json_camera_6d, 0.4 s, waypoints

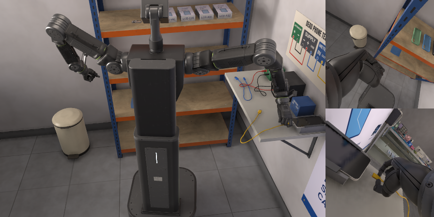R 622 86 1498, 7 83 56, 6 56 -83, 2, tips 14 28 90, 18 47 92, 5 38 53, -9 36 47, -18 35 43. L -390 -193 1786, 82 33 47, 53 -14 -84, 0, tips 18 -37 68, 15 -40 105, 5 -37 63, -8 -33 56, -19 -32 50. Base. Camera 1026, -4 -80 -60
{"right": {"position": [0.622, 0.086, 1.498], "rotation": [0.996, -0.089, 0.013, 0.060, 0.557, -0.828], "gripper": 0.002, "thumb": [0.014, 0.028, 0.090], "index": [0.018, 0.047, 0.092], "middle": [0.005, 0.038, 0.053], "ring": [-0.009, 0.036, 0.047], "little": [-0.018, 0.035, 0.043]}, "left": {"position": [-0.390, -0.193, 1.786], "rotation": [0.206, -0.935, 0.290, 0.530, -0.142, -0.836], "gripper": 0.000, "thumb": [0.018, -0.037, 0.068], "index": [0.015, -0.040, 0.105], "middle": [0.005, -0.037, 0.063], "ring": [-0.008, -0.033, 0.056], "little": [-0.019, -0.032, 0.050]}, "base": [0.000, 0.000, 0.000]}

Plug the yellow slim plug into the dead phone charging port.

{"right": {"position": [0.625, 0.086, 1.499], "rotation": [0.998, -0.057, 0.003, 0.034, 0.563, -0.826], "gripper": 0.000, "thumb": [0.016, 0.039, 0.085], "index": [0.017, 0.036, 0.084], "middle": [0.005, 0.037, 0.053], "ring": [-0.009, 0.036, 0.047], "little": [-0.018, 0.035, 0.043]}, "left": {"position": [-0.390, -0.193, 1.786], "rotation": [0.206, -0.935, 0.290, 0.530, -0.143, -0.836], "gripper": 0.000, "thumb": [0.018, -0.037, 0.068], "index": [0.015, -0.040, 0.105], "middle": [0.005, -0.037, 0.063], "ring": [-0.008, -0.034, 0.056], "little": [-0.019, -0.032, 0.051]}, "base": [0.000, 0.000, 0.000]}
